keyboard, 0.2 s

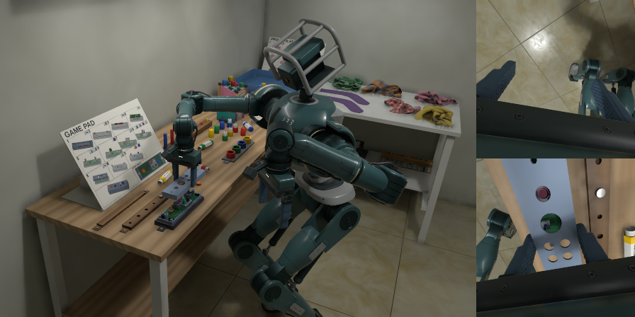R -155 748 1316, 0 100 0, -91 0 41, 57. L 117 602 923, 0 100 0, -37 0 93, 110. Base. Camera 838, 2 44 90, 100 -5 0

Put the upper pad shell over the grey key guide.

R> x9 B 16 26 0.0
